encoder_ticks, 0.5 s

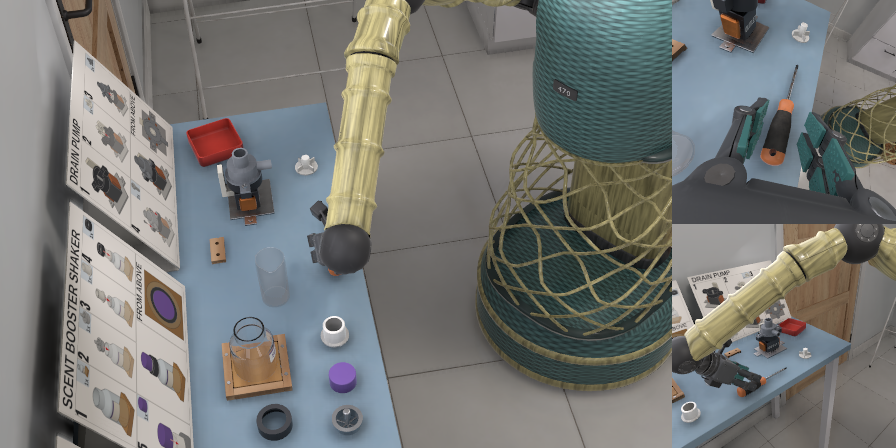R joints 120 -5 30 68 -44 -100 -21, 804 -62 56, -37 -60 -71, -86 50 2, 50. Torso joints 486. Camera 1584 916 1433, -43 -53 -73, -73 68 -6
3415,1990,2389,2819,1551,906,1804,50,486

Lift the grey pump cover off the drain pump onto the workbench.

3575,2077,2405,3069,1307,1084,1562,85,486
